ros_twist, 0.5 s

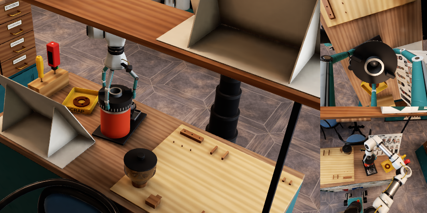R 540 -255 1014, 0 0 -100, 70 -72 0, 127, tips 0 -68 199, 61 36 200, -60 36 199. Base. Camera 1653 625 1991, -70 -42 -58, -55 83 6

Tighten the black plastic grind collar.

twist: {linear: {x: 0.000, y: 0.000, z: -0.001}, angular: {x: 0.00, y: 0.00, z: -2.04}}
gripper: {position: 0.112}
thumb: {thumb_x: 0.000, thumb_y: -0.009, thumb_z: 0.002}
index: {index_x: 0.011, index_y: 0.007, index_z: 0.006}
middle: {middle_x: -0.010, middle_y: 0.005, middle_z: 0.005}
cmd_vel: {linear: {x: 0.000, y: 0.000}, angular: {z: 0.000}}
